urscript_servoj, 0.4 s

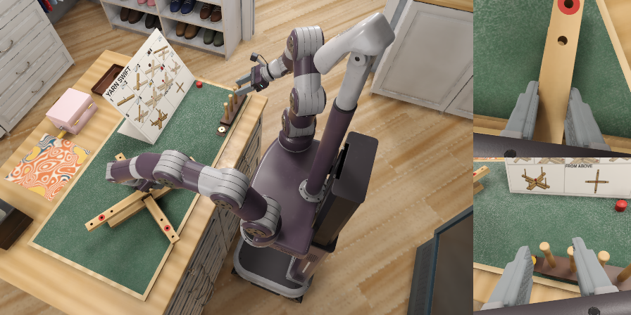R joints 60 -13 38 127 -101 -55 -145, 343 -318 216, 77 29 -57, 35 -94 -1, 46. L joints 4 36 34 60 -156 -68 -137, 496 138 91, -22 -39 -89, -87 50 0, 31. Torso joints 761. Base. Camera -36 528 1214, 22 -46 -86, -92 -39 -3
servoj([1.0516, -0.2243, 0.6664, 2.2091, -1.7591, -0.9681, -2.5324]) # right
rq_move(130) # right
servoj([0.0763, 0.6239, 0.5879, 1.0440, -2.7264, -1.1904, -2.3887]) # left
rq_move(170) # left
set_torso([0.761])
set_base([0.000, 0.000, 0.0000])

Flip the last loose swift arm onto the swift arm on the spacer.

servoj([0.0748, 0.6297, 0.5944, 1.0450, -2.7260, -1.1747, -2.3924]) # left
rq_move(255) # left
set_base([0.000, 0.000, -0.0001])
